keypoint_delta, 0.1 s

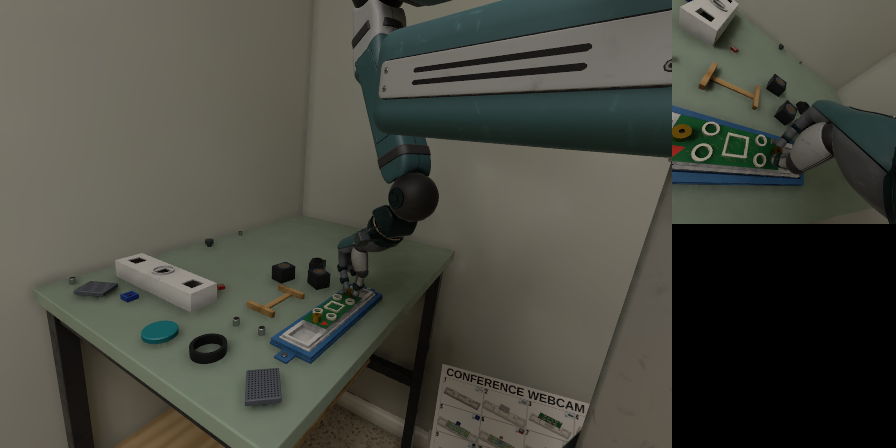R 51 293 610, -2 100 2, -53 -2 85, 2, tips 12 33 124, 16 58 125, 6 44 72. Base. Camera 1133, 2 26 96, 100 -8 0

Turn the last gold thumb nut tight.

R538508507423488488442489486t504509497i501493498m500500498 B500500500
